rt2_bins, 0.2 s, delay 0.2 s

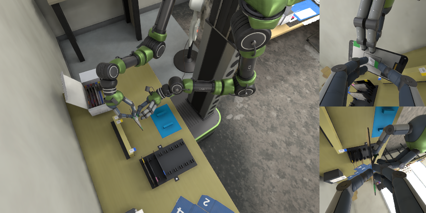R 550 106 1047, -33 67 -67, -93 -11 35, 0, tips 0 -7 145, 12 7 147, -12 7 146. L 510 111 1011, 95 31 -3, 23 -74 -64, 21, tips 0 20 145, 12 -18 147, -12 -18 147. Base. Camera 673 537 1963, -25 -38 -89, -84 55 0

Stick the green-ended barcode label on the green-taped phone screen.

0 124 128 129 130 117 144 255 128 128 128 128 128 128 128 128 128 129 128 128 127 130 123 212 128 128 128 128 128 128 128 128 128 128 128 128
